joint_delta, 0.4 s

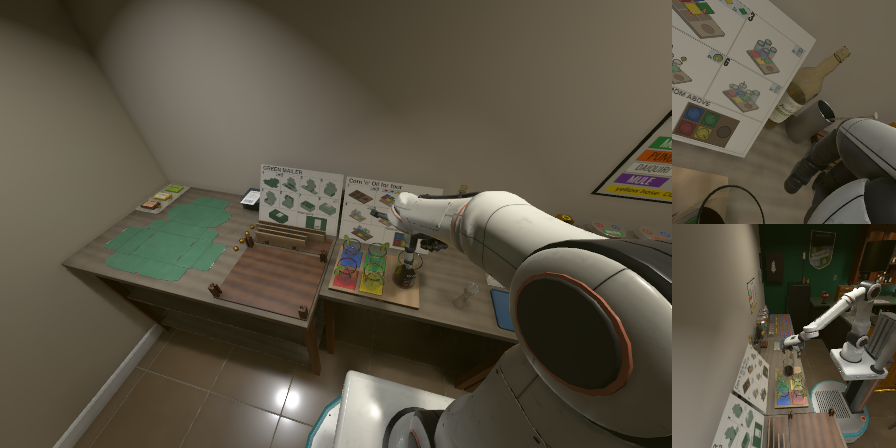R joints -15 3 124 -64 49 65, 561 15 211, -8 -15 -99, 86 -51 1, 69, tips 21 5 177, 22 128 178, 9 62 105, -14 56 92, -30 56 84. Torso joints 566. Base. Camera 22 177 817, 70 17 -69, 24 -97 0

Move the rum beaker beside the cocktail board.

R531376539555548367501t500500500i500501500m500500500r500501502l500500500 B500500500
